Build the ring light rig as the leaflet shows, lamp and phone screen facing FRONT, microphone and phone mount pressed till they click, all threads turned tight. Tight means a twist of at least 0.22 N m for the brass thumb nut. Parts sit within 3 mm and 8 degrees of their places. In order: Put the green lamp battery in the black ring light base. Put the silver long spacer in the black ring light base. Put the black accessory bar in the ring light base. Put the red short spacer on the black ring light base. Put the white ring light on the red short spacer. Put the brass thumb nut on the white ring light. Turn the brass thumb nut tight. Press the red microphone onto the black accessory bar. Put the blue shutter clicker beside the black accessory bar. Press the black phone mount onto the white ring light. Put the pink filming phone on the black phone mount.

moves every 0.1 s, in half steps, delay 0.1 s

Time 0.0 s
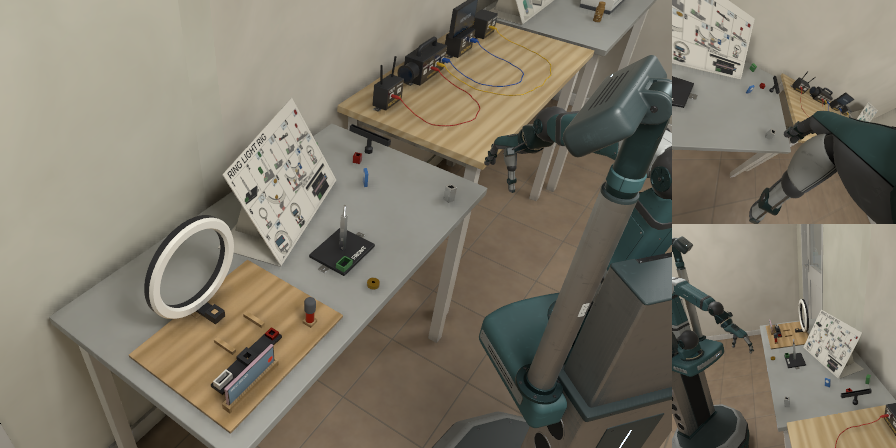C540 R608719558499600500472500596096t515488623i521606624m504606625e644640450

hold
B503500505
B509500518
B518501536
B527501551
R498500501 B533502561
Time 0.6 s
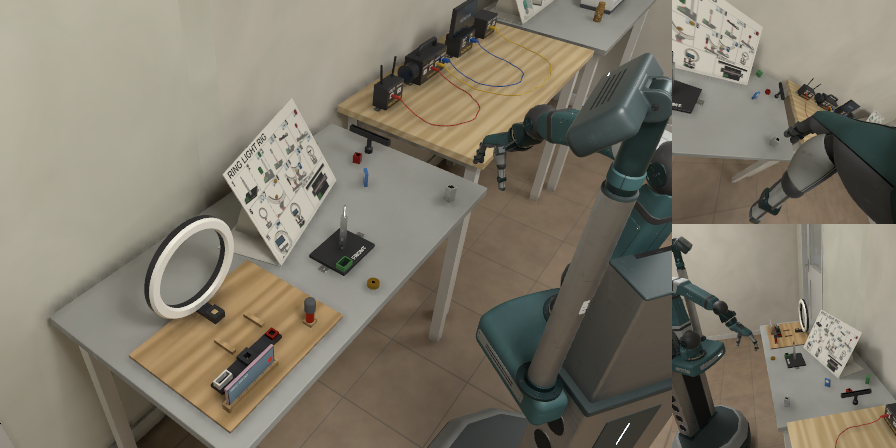C540 R596718560499600500464500593096t515488623i521606624m504606625e642640457

B535502567
R497500499 B534502567
B532502560
R500500500 B526501550
B518501533
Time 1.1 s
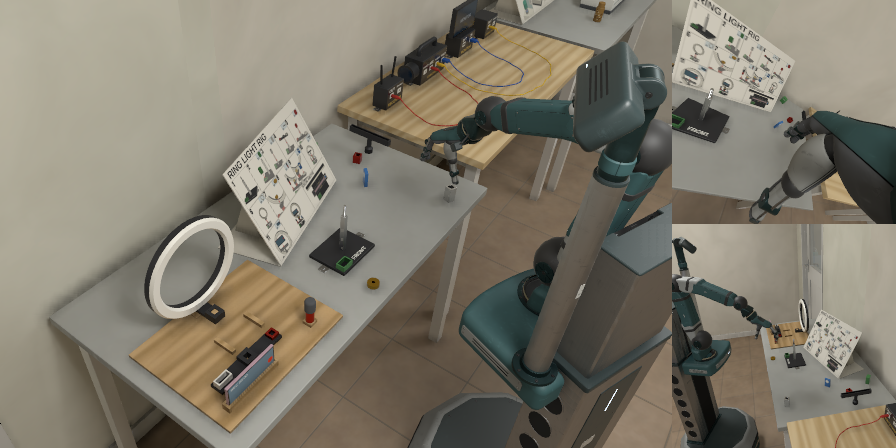C540 R568719563500600499445500583096t515488623i521606624m504606625e636640470

B509500516
B503500506
R502500499 B500500506
B500500513
B501500519
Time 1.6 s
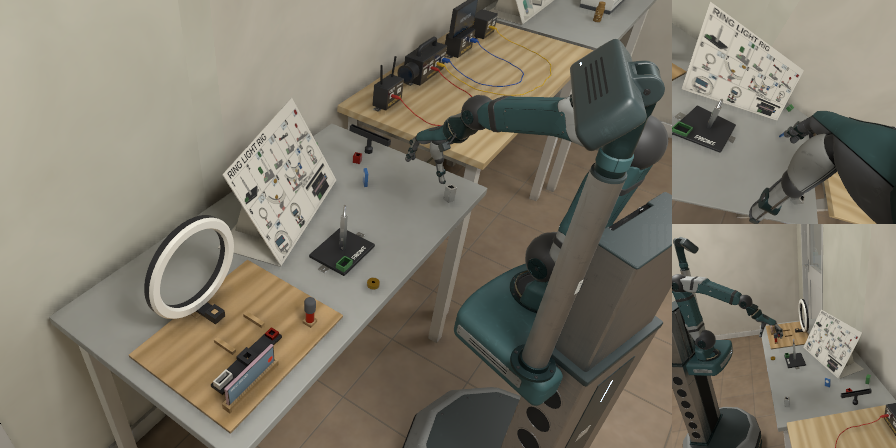C540 R561719562500600500440500580096t515488623i521606624m504606625e633640474

B503500525
B503500531
B503500537
B504500542
B505500547
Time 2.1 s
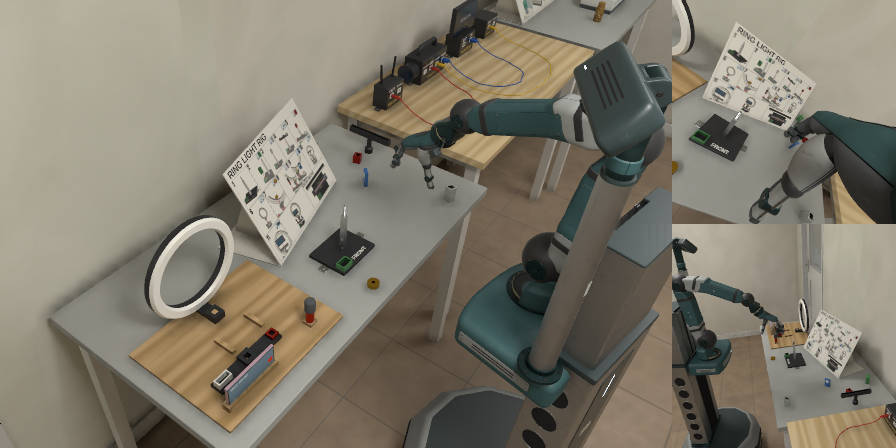C540 R552719555500600499432500573096t515488623i521606624m504606625e633640475

R498500500 B505500552
B505501557
B506501561
B506501565
B506501568
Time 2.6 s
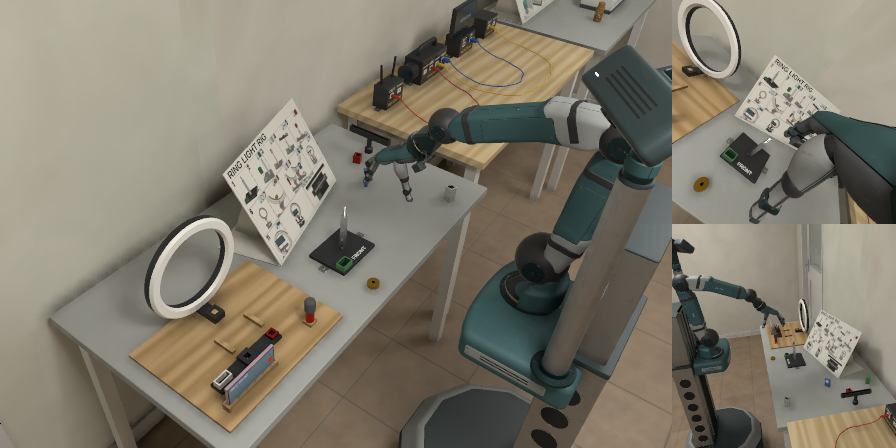C540 R535719539500600499418500558096t515488623i521606624m504606625e631640477

B507501572
B507501576
R498500500 B507501579
B508501581
B508501583
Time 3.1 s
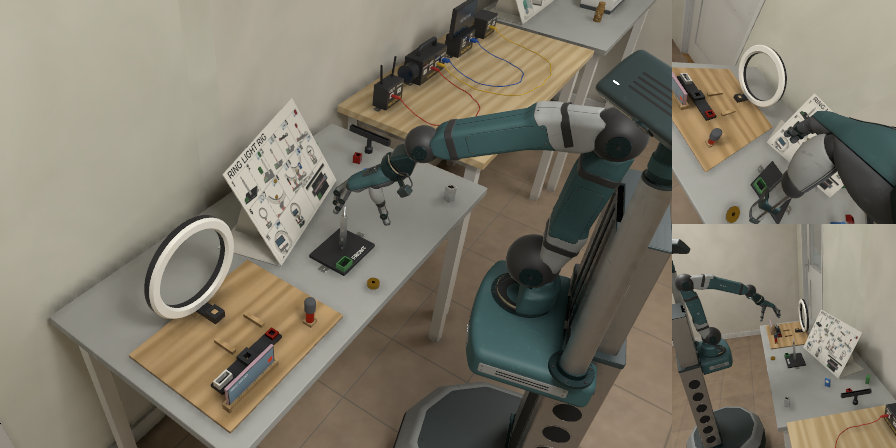C540 R519718512500600499406500533096t515488623i521606624m504606625e628640480

B508501585
B508501587
R501500498 B508501587
B508501588
B508501587
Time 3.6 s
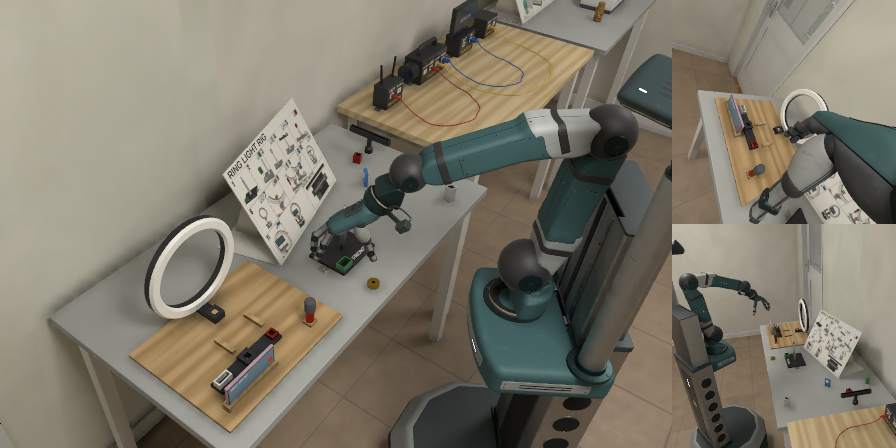C540 R510719478500600499400500501096t515488623i521606624m504606625e623640481

B508501587
B508501587
B508501585
B508501584
B507501582
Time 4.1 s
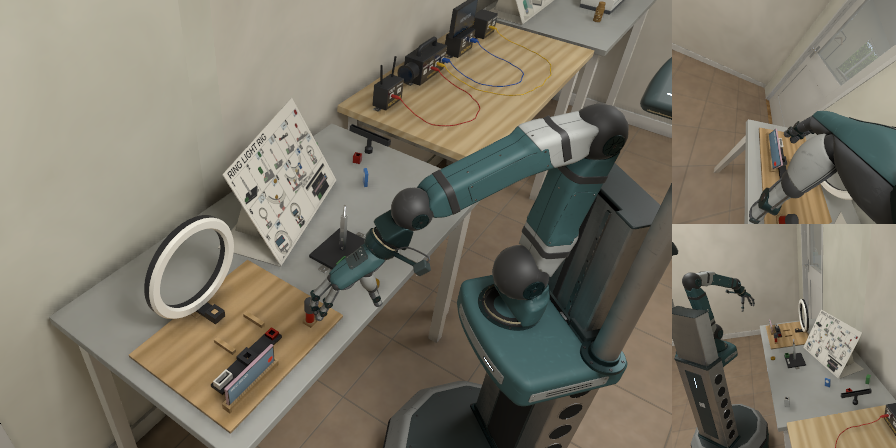C540 R512719442500600499405500470096t515488623i521606624m504606625e619640481

B507501580
B507501577
B507501574
B506501570
B506501567
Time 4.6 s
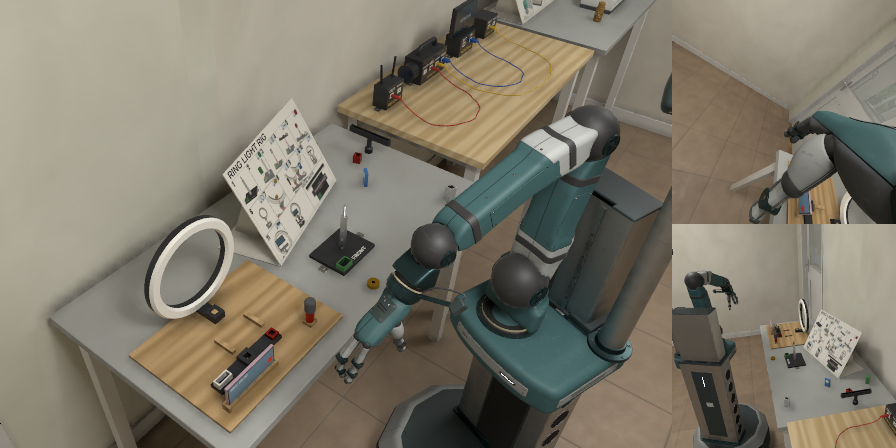C540 R524719412501600499417500444096t515488623i521606624m504606625e615640480

R500500500 B506501562
B505501558
B504501553
B504501549
B504501544
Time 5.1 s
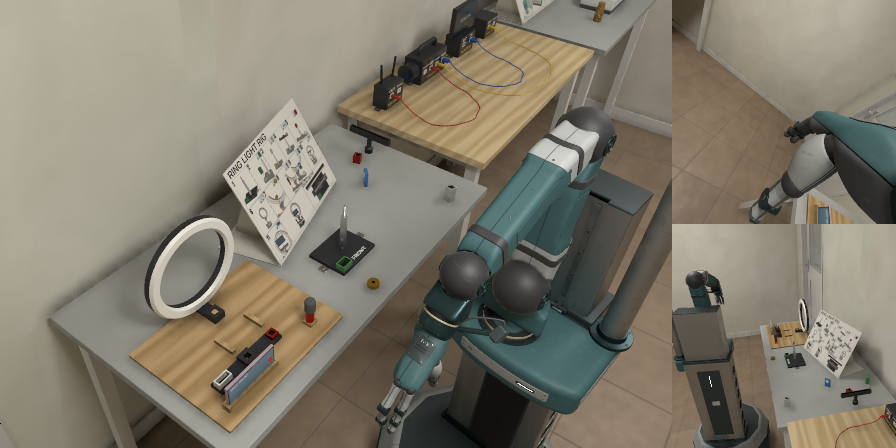C540 R538719393501600500431500427096t515488623i521606624m504606625e612640479

R498500500 B504501538
B503501532
B502501527
B501501522
B501501516
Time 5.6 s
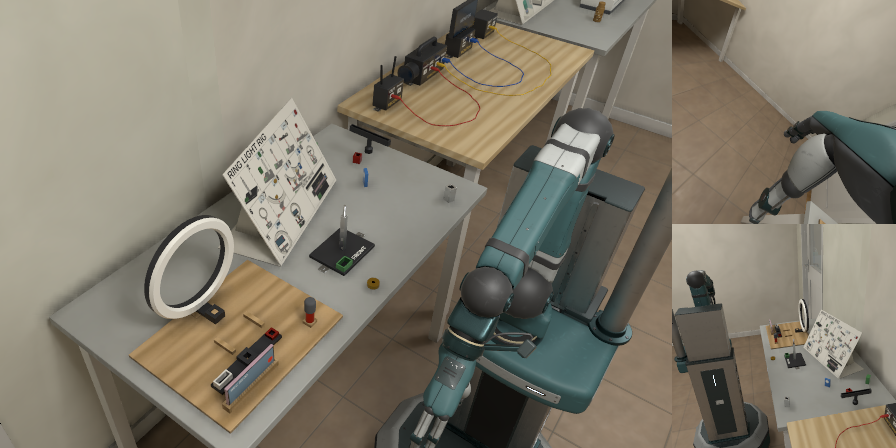C540 R548719383501600500441500419096t515488623i521606624m504606625e611640477

R500500502 B501501509
B500501504
B495501501
R500500500 B487501500
B478501503
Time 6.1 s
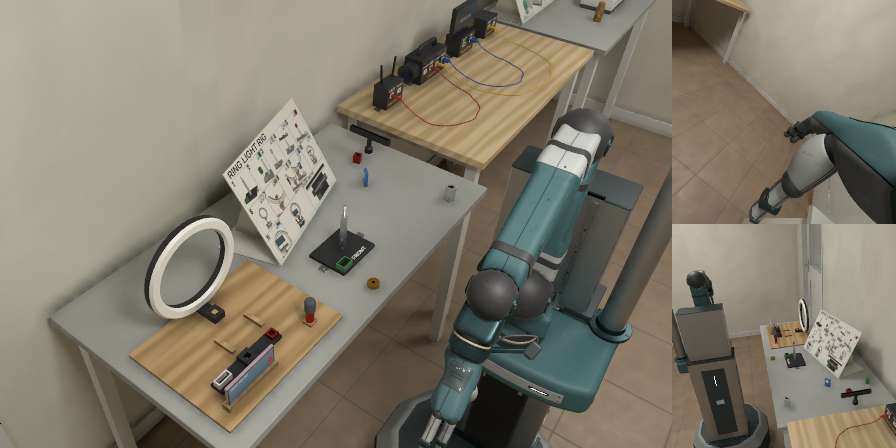C540 R550719384501600500442500419096t515488623i521606624m504606625e612640479

B470501507
B462500510
B455500510
B449499510
B442499509
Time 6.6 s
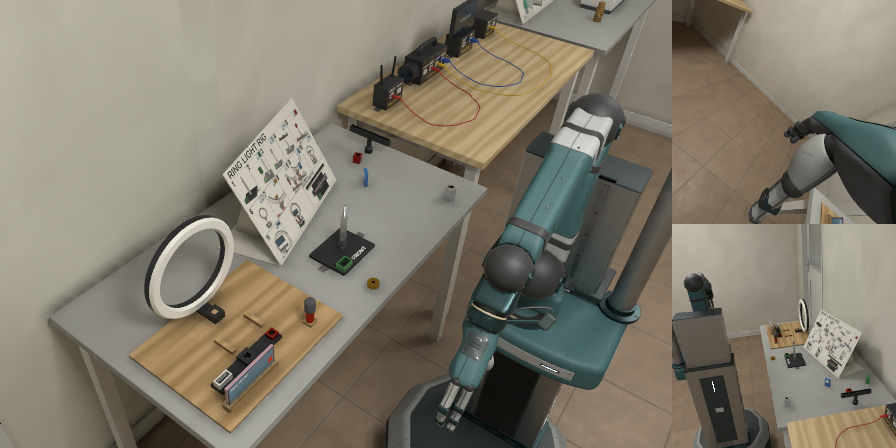C540 R562719401501600500442500419096t515488623i521606624m504606625e624640496

B437499508
B434499507
B431498507
B428498506
B427498503
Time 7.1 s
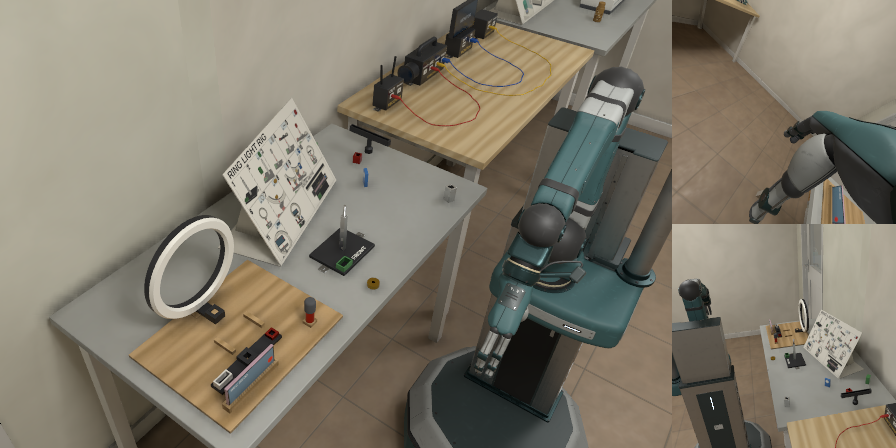C540 R584719429501600500443500418096t515488623i521606624m504606625e645640525

B428498502
B430498501
B432498500
B435499498
B440499497
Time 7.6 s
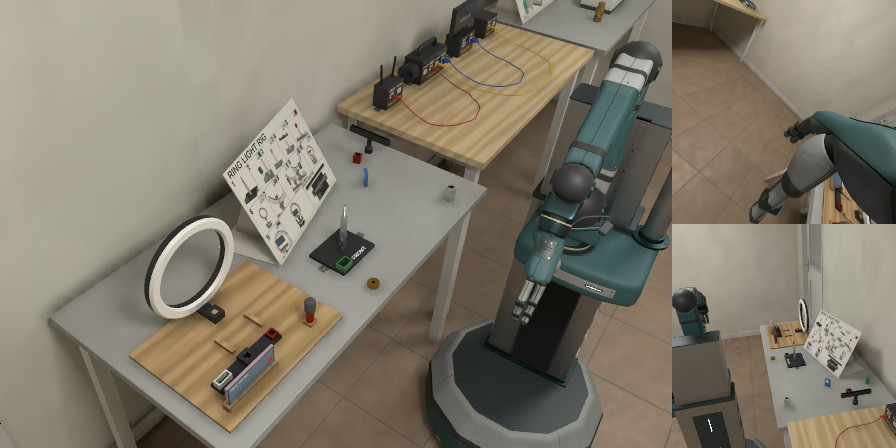C540 R604719456501600500444500417096t515488623i521606624m504606625e662640550

B445499498
B451499499
B458499498
B466499498
B474499498
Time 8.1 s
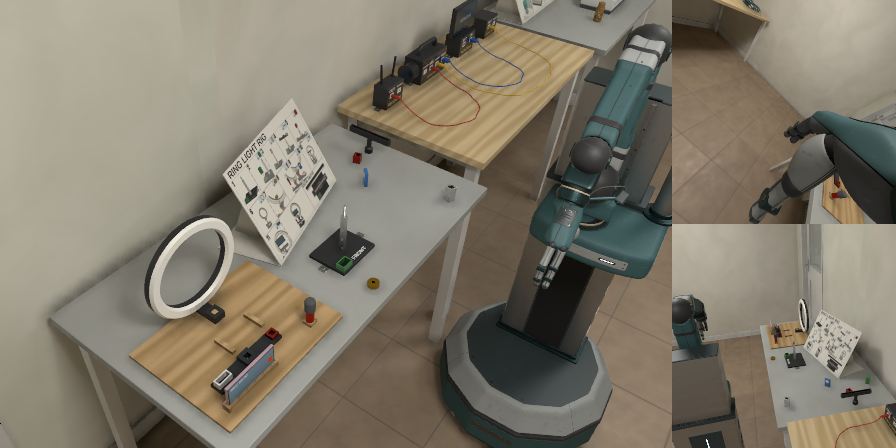C540 R619719478500600500444500417096t515488623i521606624m504606625e678640573

B482499498
B491499498
R498500498
hold
hold
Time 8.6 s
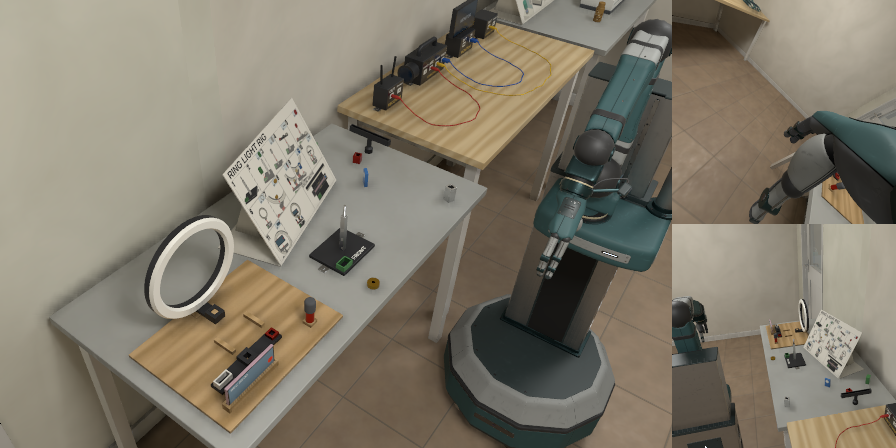C540 R622719484501600500443500418096t515488623i521606624m504606625e683640580

hold
hold
hold
hold
B500500500
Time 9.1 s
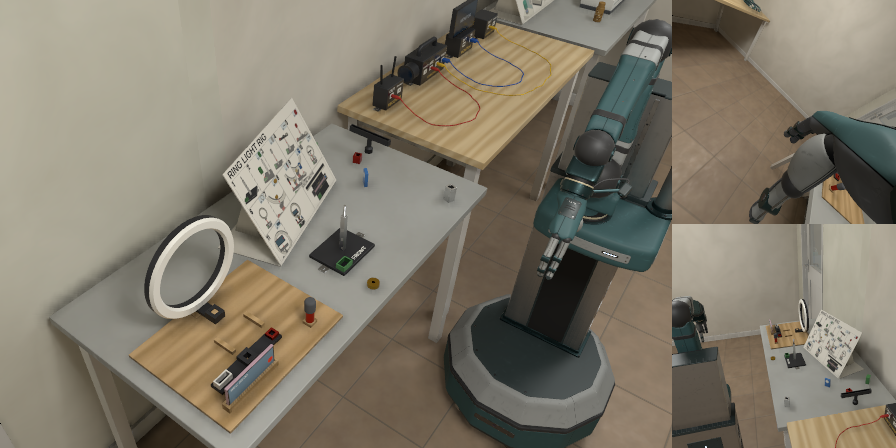C540 R622719484501600500443500418096t515488623i521606624m504606625e682640580

E493500
E475500
E448500
E418500
E389500
E365500
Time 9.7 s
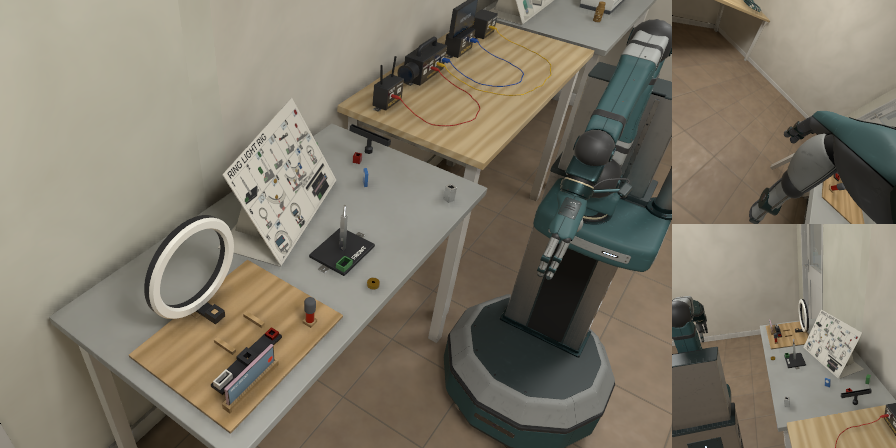C540 R622719484501600500443500418096t515488623i521606624m504606625e682640580

E347501
E336501
E332501
E336500
E348500
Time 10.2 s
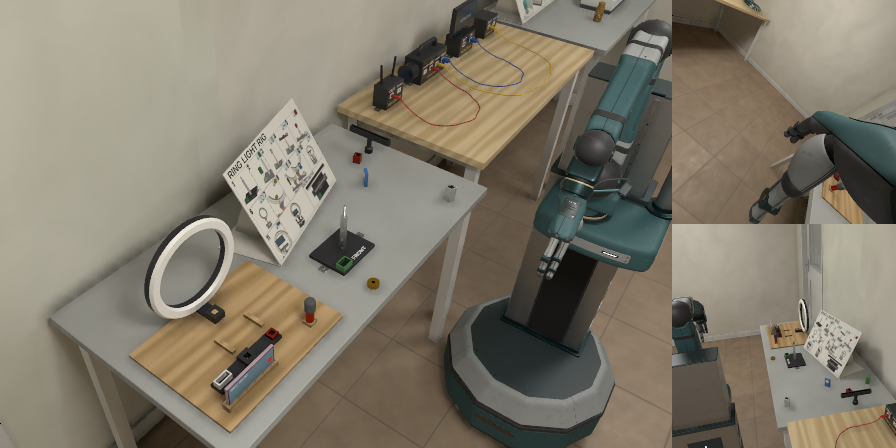C540 R622719484501600500443500418096t515488623i521606624m504606625e682640580

E367500
E392500
E422500
E454500
hold
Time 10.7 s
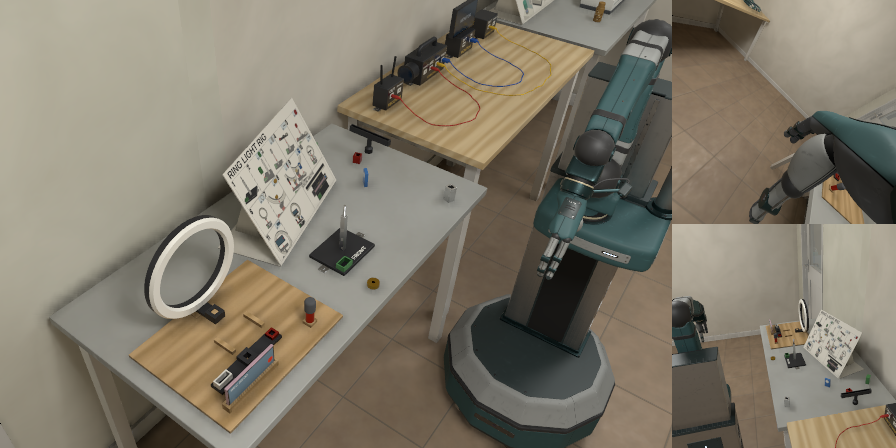C540 R622719484501600500443500418096t515488623i521606624m504606625e682640580

hold
hold
hold
hold
hold
R474508506500502504500t500505501i500495501m500494500
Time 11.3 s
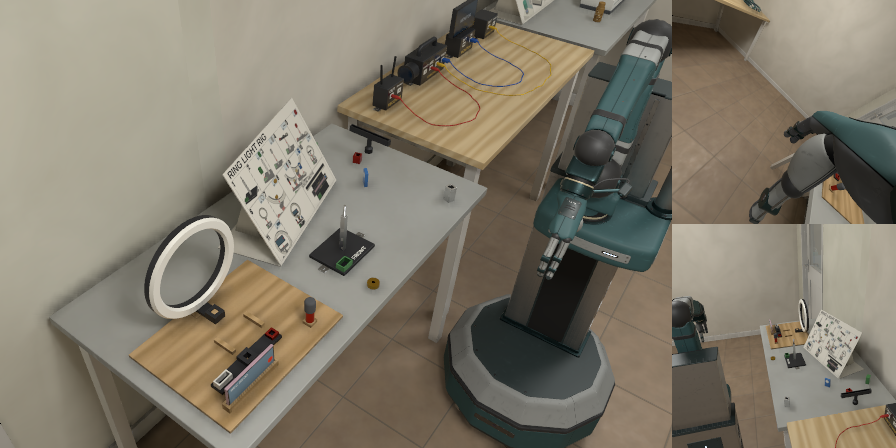C540 R622719484501600500443500418096t515488623i521606624m504606625e682640580

R445516513501504508500t500512501i500488501m500488500
R421522519501506512500t500513501i500486501m500488500
R408526528501508516500t500512500i500489500m500488500
R403528539503508516500t500512500i500489500m500488500
R402528545505508516500t500512500i500489500m500488500
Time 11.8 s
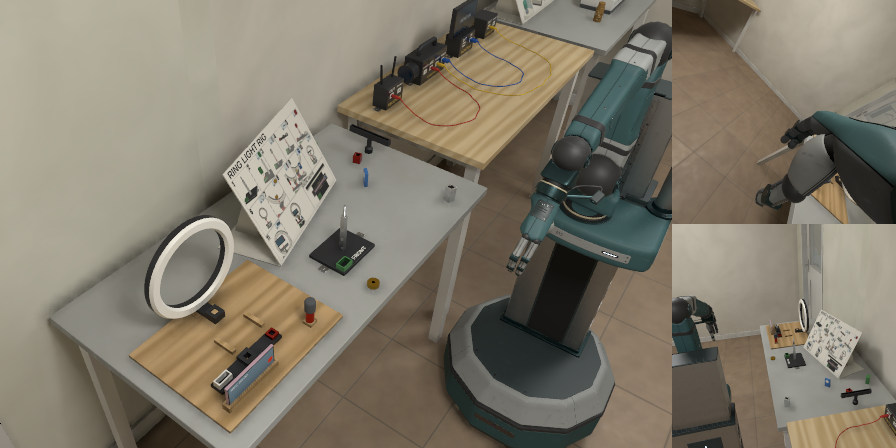C540 R602724489490599502439495421068t515505624i521588626m504589625e679639572

R402528551506510518500t500506500i500498500m500499500
R405528557506510518500t501519498i500490499m500495499
R407526563506510518500t500503500i500497500m500498500
R412526566507510515500t501517497i500486498m500490499
R414526570509510515500t499493500i500502500m500498500
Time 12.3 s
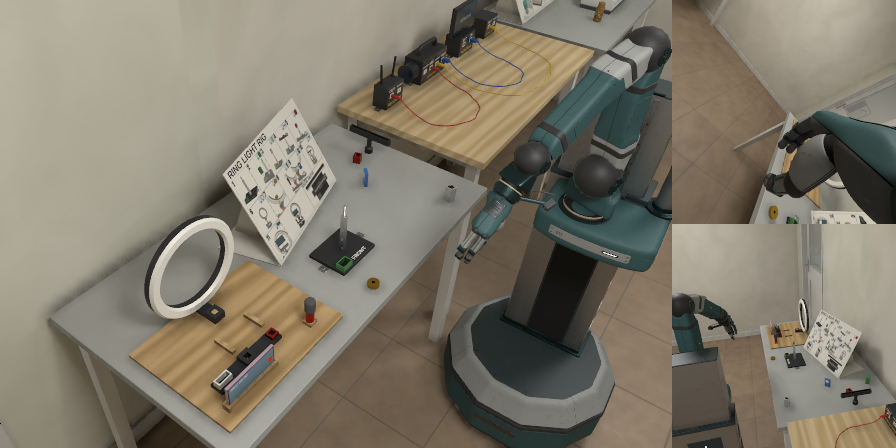C540 R578732503477597508433490426042t516521624i521576625m504580625e671638564

R417526576509510515500
R421524580509510515500
R427524583511510515500t500496501
R432526587511510513500
R434526590511510513500
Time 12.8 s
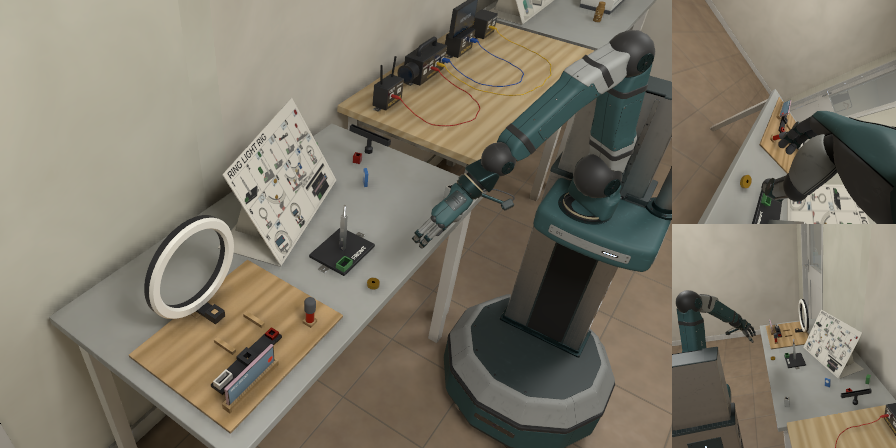C540 R560737520468593517429488431051t515514624i521579625m504580625e663639561

R438524594513510513500
R442524596513510511500
R447524597513510511500
R451524601513512511500
R455524603513512511500
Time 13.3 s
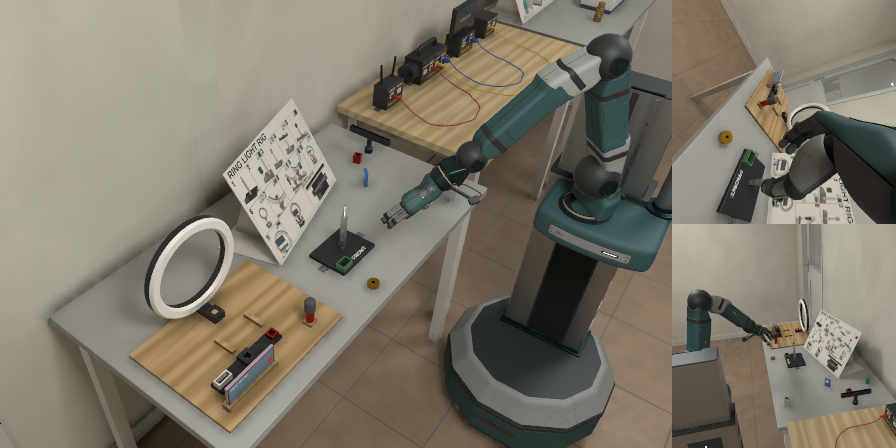C540 R544744544461587530424488436051t515514625i521579625m504580625e651641561

R459524604515510509500
R465522606515510509500
R470522607515512507500
R476522609515512507500
R478524610515512507500
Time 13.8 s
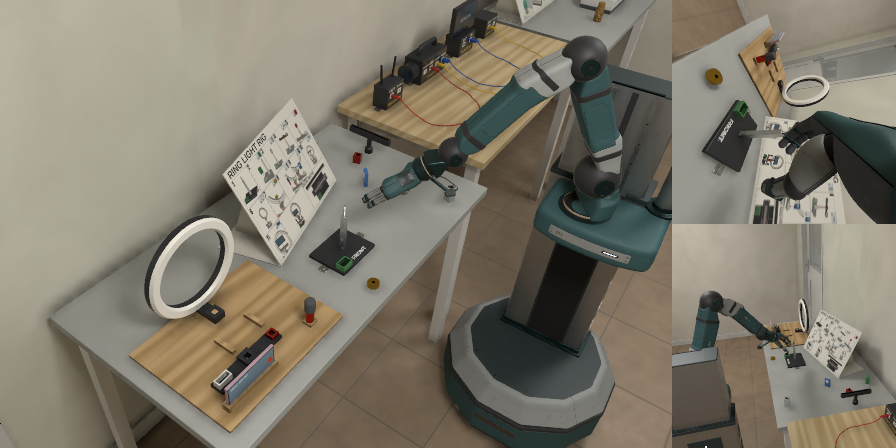C540 R534750573459579546418490443051t515514625i521579625m504580625e639646566

R484522610517512507500
R488522610516512505500
R492522609516512505500
R496522611516512505500
R500522610516512503500
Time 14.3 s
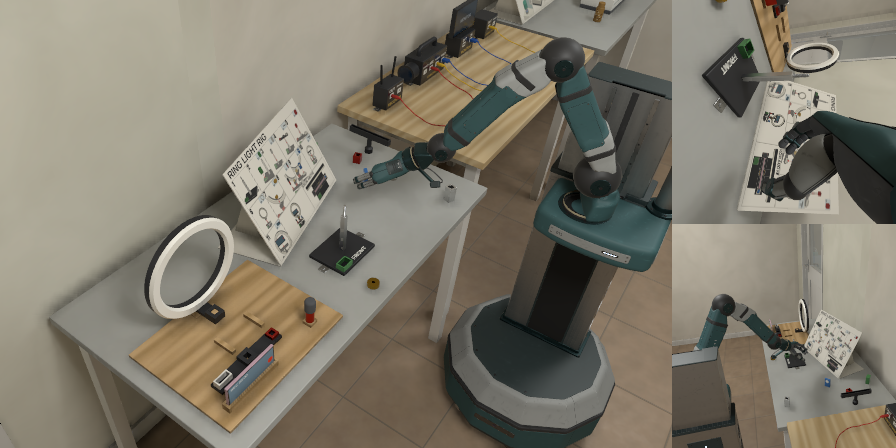C540 R531756599461571558414493450051t515514625i521579625m504580625e632649573

R504522610516512503500
R510522610516512503500
R514520609516512503500
R518520609514512501500
R522522608514512501500
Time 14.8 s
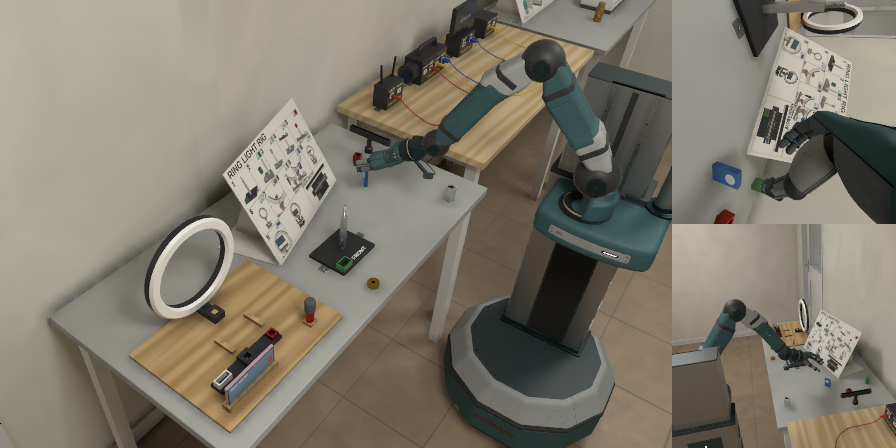C540 R532761627466561571409498459051t515514625i521579625m504580625e625655583

R520520609516512499500
R514518607514512499500
R489516601512510499500
R463512596510508499500
R440508586
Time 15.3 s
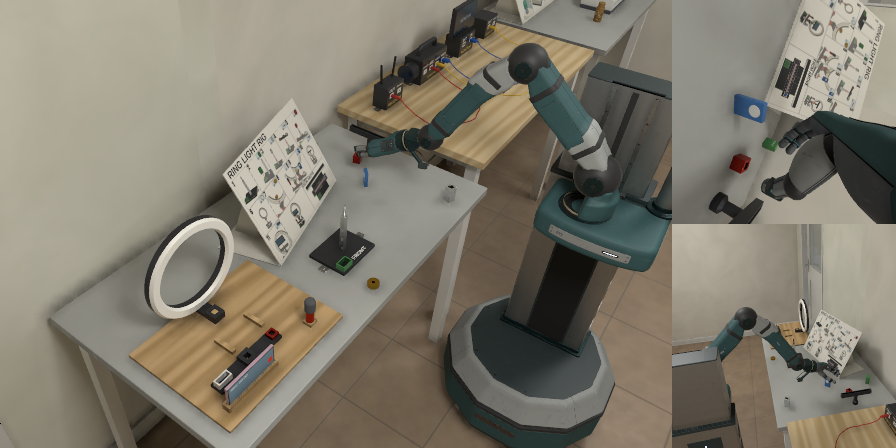C540 R533765655474553581405503468051t515514625i521579625m504580625e621663595

R423502575
R411500564
R409498559500500502500
R409498559
R407498555
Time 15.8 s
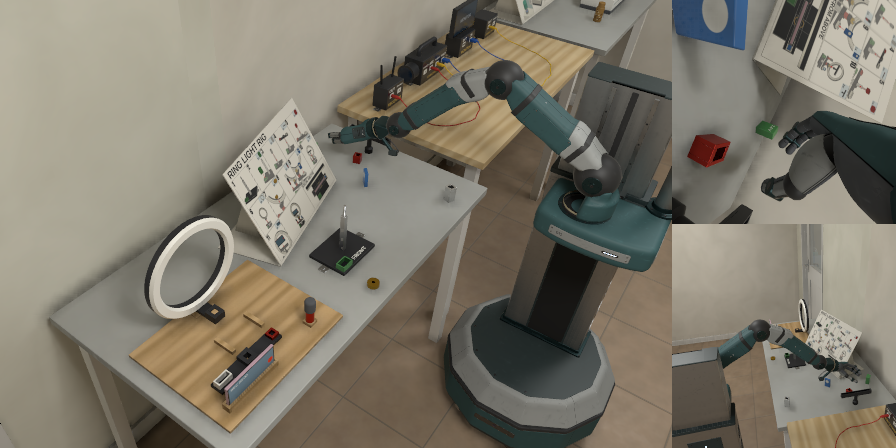C540 R512766674476551582405503470051t515514625i521579625m504580625e612678604

R403498535500496500500
R405498511500494500500
R424498483500492502500
R451498464500492502500
R473498468
